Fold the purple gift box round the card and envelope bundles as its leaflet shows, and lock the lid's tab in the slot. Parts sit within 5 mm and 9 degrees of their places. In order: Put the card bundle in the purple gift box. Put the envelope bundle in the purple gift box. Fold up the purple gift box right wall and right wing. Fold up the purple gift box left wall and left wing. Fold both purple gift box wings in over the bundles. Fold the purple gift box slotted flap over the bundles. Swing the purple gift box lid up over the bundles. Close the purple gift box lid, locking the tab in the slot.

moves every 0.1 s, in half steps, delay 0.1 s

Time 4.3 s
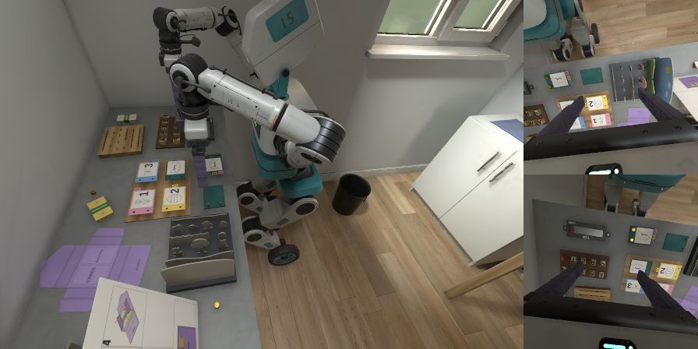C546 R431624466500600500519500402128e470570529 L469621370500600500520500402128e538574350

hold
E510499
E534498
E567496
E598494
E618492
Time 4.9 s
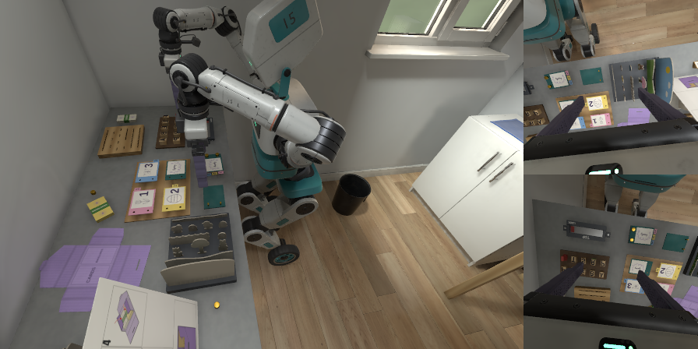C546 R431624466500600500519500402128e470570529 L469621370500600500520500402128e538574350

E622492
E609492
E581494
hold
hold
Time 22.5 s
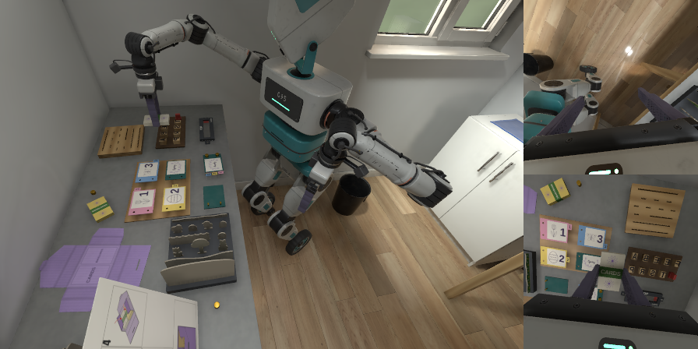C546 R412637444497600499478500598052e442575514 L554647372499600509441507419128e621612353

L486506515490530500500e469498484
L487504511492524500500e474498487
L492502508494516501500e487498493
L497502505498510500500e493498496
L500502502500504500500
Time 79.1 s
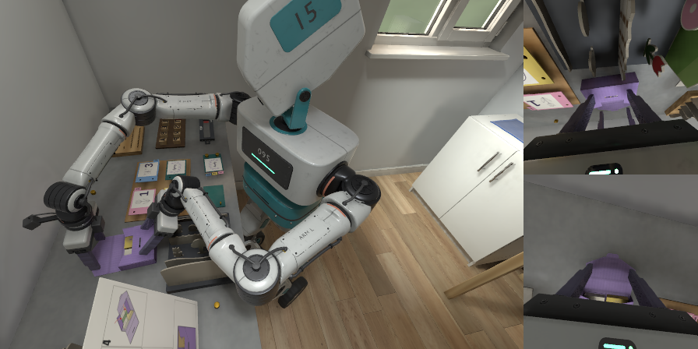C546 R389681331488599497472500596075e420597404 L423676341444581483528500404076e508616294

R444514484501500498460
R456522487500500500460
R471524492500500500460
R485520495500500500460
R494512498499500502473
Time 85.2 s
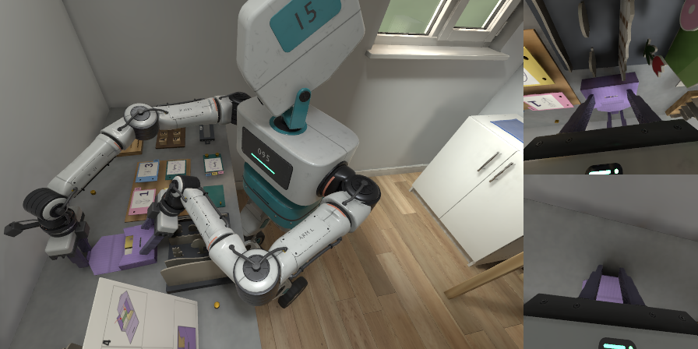C546 R382685329490599497473500596038e423604397 L423676341444581484527500404076e508616294

R514472502
R518470503
R521472506
R529476508
R536480511e496468522
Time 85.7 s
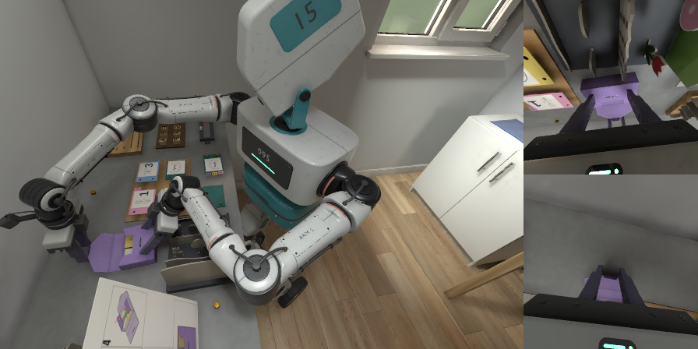C546 R385676330490599497473500596038e422599400 L423676341444581484528500404076e508616294

R544486513503500490500 Le500500500
R550492515505500485500
R554504516505500485500
R552512515503500488500
R545516511
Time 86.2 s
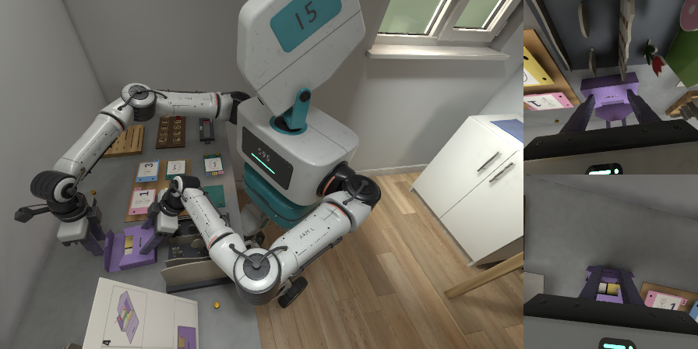C546 R397673334498600499473500596038e420594405 L423676341444581484528500404076e508615294

R535516508
R519512506
hold
hold
hold
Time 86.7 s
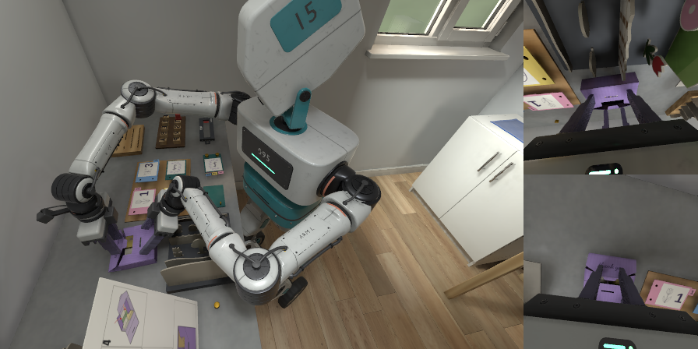C546 R405676336500600500473500596038e419593408 L423676341444581484528500404076e508615294

hold
R462506489502500501532
R427510479501500502500
R423526477498500506500
R435538481498498508500
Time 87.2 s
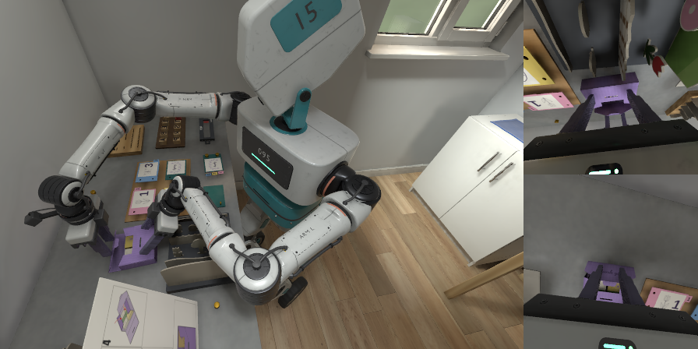C546 R398677334499600501473499596043e421596404 L423676341444581484528500404076e508615294

R458542488498498506500
R483540493
R506526502501502498500
R523514507502500494500
R529506508500500494500
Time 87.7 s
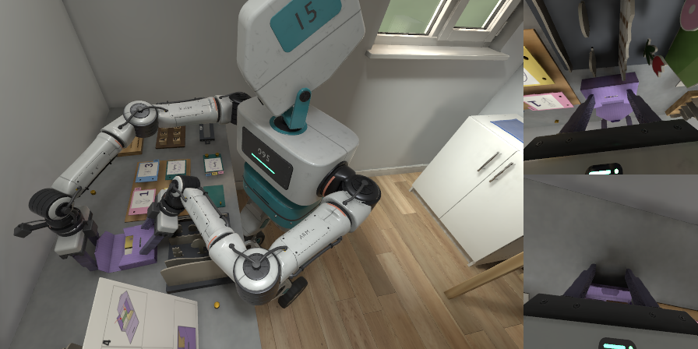C546 R390686331497600500473499596070e422604398 L423676341444581484528500404076e508615294

R529504508502500494500
R521504506
R512502503
R506498502
R504494501
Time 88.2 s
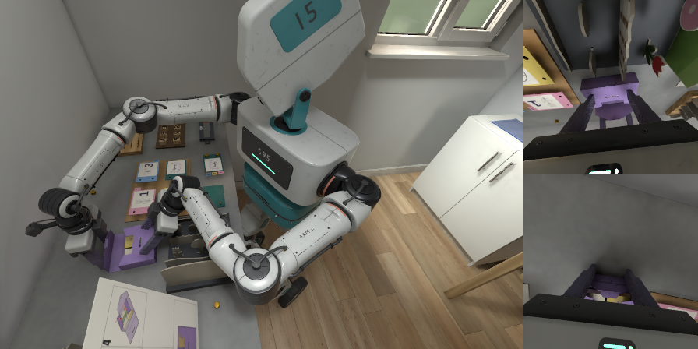C546 R395686333500600500473500596070e420602402 L423676341444581484528500404076e508615294

R506490502
R506488502
R508486502
R512486503
R513486504
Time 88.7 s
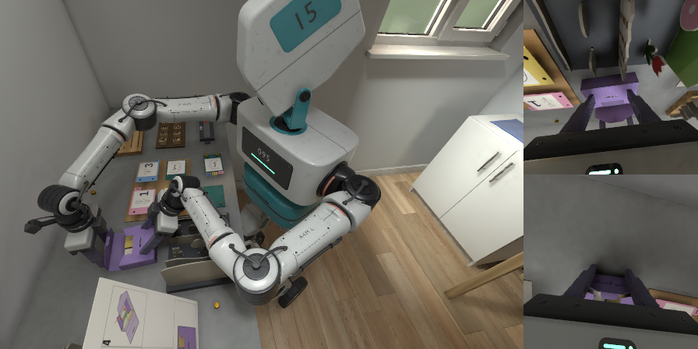C546 R396683333500600500473500596070e420600403 L423676341444581484528500404076e508615294

R515488505
R515492505
R515494505499498498500
R517496505487498494500
R517494505476500491500
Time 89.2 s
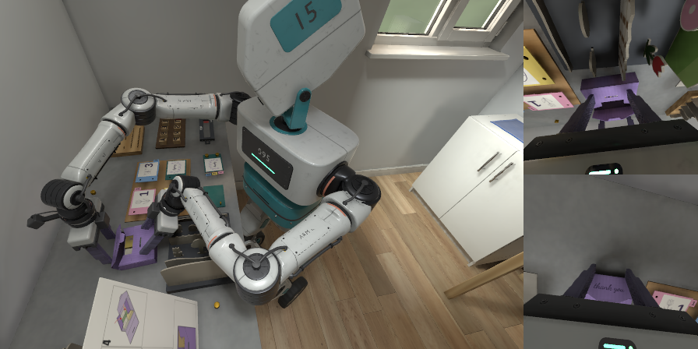C546 R400679334500600499473501596070e420597406 L423676341444581484528500404076e508615294

R511492505471500492500
R510490503473496492500
R512494503483484493500
R512500501495472496500
R510502501501468498500
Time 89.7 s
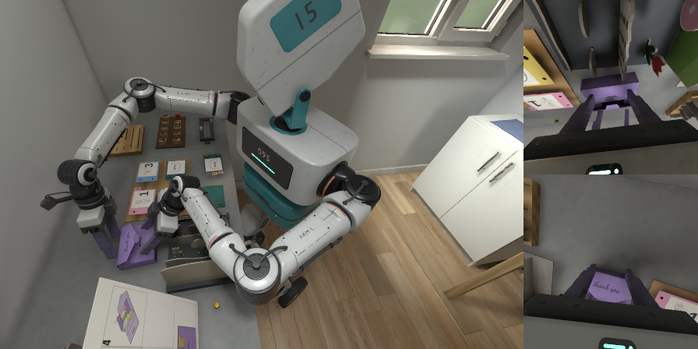C546 R404677336507597477468524592070e415598423 L423676341444581484528500404076e508615294

R510502501501466498500
R510502501501466498500e501502488
R510502503501466498500
R510502503500466500500
R510502503500466500500
